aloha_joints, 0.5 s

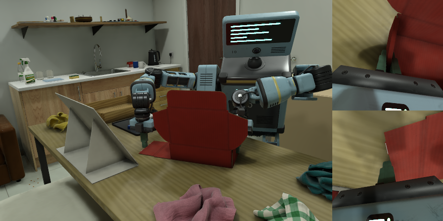R joints -35 124 59 79 -76 80 -158, 577 -445 12, 0 0 -100, 6 100 -1, 0. L joints 138 5 -107 88 71 -70 86, 608 -43 41, 55 -3 -84, -6 -100 0, 8. Torso joints 294. Base. Camera 1561 57 475, -90 -35 -27, -35 93 -6
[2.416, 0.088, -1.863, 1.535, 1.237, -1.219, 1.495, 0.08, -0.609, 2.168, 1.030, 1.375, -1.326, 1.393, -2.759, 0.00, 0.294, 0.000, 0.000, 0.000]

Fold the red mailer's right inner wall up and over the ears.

[2.410, 0.091, -1.866, 1.535, 1.232, -1.210, 1.497, 0.04, -0.617, 2.164, 1.086, 1.348, -1.278, 1.427, -2.792, 0.00, 0.294, 0.000, 0.000, 0.000]
